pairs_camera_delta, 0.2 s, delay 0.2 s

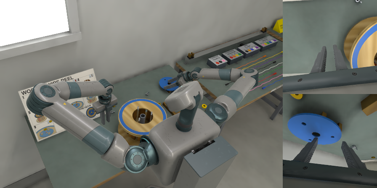R 198 -72 1838, -69 27 67, -42 60 -68, 76. L -204 154 1391, -8 72 69, 77 -39 50, 22. Base. Camera 2115, 8 -72 -69

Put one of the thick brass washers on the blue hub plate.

R: position x=-1 y=+8 z=+9 rotation rx=+0.3 ry=-0.2 rz=+0.2 | L: position x=+0 y=+0 z=+0 | base forward=+0 left=+0 turn_left=+0.0
